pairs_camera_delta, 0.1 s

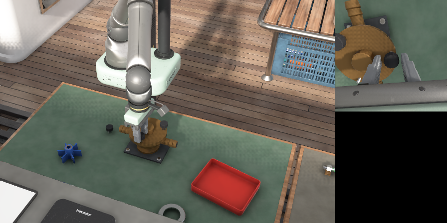R -87 75 1375, -1 75 66, -45 59 -67, 35. Camera 1081, 1 -75 -66

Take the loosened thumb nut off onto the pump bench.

position x=+0 y=+1 z=+0 rotation rx=-0.3 ry=+20.1 rz=+17.7
